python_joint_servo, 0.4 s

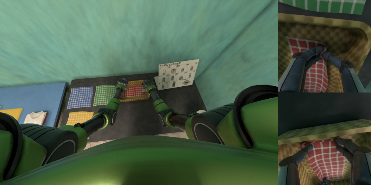R joints -11 11 66 -5 -38 -160, 575 -111 23, -1 14 -99, -100 6 2, 61, tips 0 -40 145, 12 39 146, -12 38 147. L joints -15 18 57 -16 -37 -156, 610 97 26, 0 0 -100, 100 -1 0, 0, tips 0 2 143, 12 -11 145, -12 -10 145. Torso joints 778. Base. Camera 95 -7 962, 43 -5 -90, -11 -99 0
right.servo_j([-0.191, 0.188, 1.159, -0.080, -0.659, -2.797])
right.gripper.move(0.061)
right.move_thumb(0.000, -0.040, 0.145)
right.move_index(0.012, 0.039, 0.146)
right.move_middle(-0.012, 0.038, 0.147)
left.servo_j([-0.264, 0.318, 0.990, -0.277, -0.645, -2.718])
left.gripper.move(0.000)
left.move_thumb(0.000, 0.002, 0.143)
left.move_index(0.012, -0.011, 0.145)
left.move_middle(-0.012, -0.010, 0.145)
torso.move(0.778)
base.move(0.000, 0.000, 0.000)

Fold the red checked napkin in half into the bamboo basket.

right.servo_j([-0.191, 0.186, 1.155, -0.081, -0.653, -2.796])
right.gripper.move(0.073)
right.move_thumb(0.000, -0.048, 0.146)
right.move_index(0.012, 0.049, 0.147)
right.move_middle(-0.012, 0.045, 0.147)
left.servo_j([-0.264, 0.320, 0.987, -0.277, -0.644, -2.718])
left.move_thumb(0.000, -0.006, 0.139)
left.move_index(0.012, -0.004, 0.143)
left.move_middle(-0.012, -0.003, 0.142)
